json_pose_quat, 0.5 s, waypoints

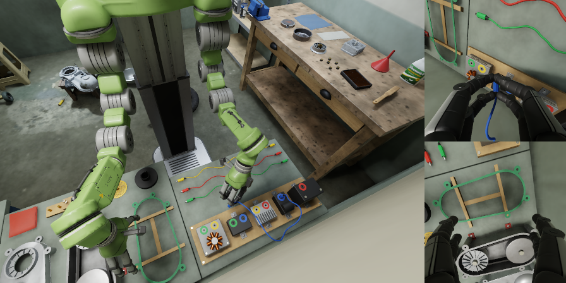R 611 -301 160, 7 5 -100, 97 -23 6, 126, tips 18 -74 147, 18 74 147, -18 74 147, -18 -74 147. L 601 56 130, 30 -34 -89, -25 87 -42, 0, tips 18 2 145, 18 -6 146, -18 -6 146, -18 10 147. Base. Camera 763 -110 830, -50 24 -83, 40 92 3
{"right": {"position": [0.611, -0.301, 0.160], "rotation": [0.004, 0.784, 0.619, 0.045], "gripper": 0.126, "thumb": [0.018, -0.074, 0.147], "index": [0.018, 0.074, 0.147], "middle": [-0.018, 0.074, 0.147], "ring": [-0.018, -0.074, 0.147]}, "left": {"position": [0.601, 0.056, 0.130], "rotation": [0.124, -0.157, 0.959, -0.199], "gripper": 0.000, "thumb": [0.018, 0.002, 0.145], "index": [0.018, -0.006, 0.146], "middle": [-0.018, -0.006, 0.146], "ring": [-0.018, 0.010, 0.147]}, "base": [0.000, 0.000, 0.000]}

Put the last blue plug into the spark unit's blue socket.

{"left": {"position": [0.646, 0.088, 0.124], "rotation": [0.209, 0.019, 0.977, -0.031], "thumb": [0.018, -0.031, 0.118], "index": [0.018, 0.041, 0.103], "middle": [-0.018, 0.043, 0.102], "ring": [-0.018, -0.040, 0.102]}}
